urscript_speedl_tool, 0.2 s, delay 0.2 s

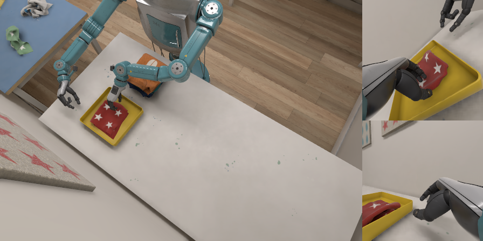R -625 1133 519, 55 57 -61, -39 -47 -79, 17, tips 15 24 124, 15 69 125, 7 44 75. L -405 1157 531, -7 99 -11, 49 13 86, 32, tips 15 -23 124, 21 -71 126, 4 -71 126. Base. Camera 1196, -4 94 35, 100 5 0

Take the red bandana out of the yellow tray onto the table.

speedl(in_tool([0.000, 0.000, 0.000, 0.00, 0.00, 0.00]), a=5) # right
rq_move(210) # right
set_thumb([0.000, 0.000, 0.000]) # right
set_index([0.000, 0.000, 0.000]) # right
set_middle([0.000, 0.000, 0.000]) # right
speedl(in_tool([0.000, 0.005, 0.029, 0.00, 0.00, 0.00]), a=5) # left
rq_move(169) # left
set_thumb([0.000, 0.000, 0.000]) # left
set_index([0.000, 0.000, 0.000]) # left
set_middle([0.000, 0.000, 0.000]) # left
set_base([0.000, 0.000, 0.00])
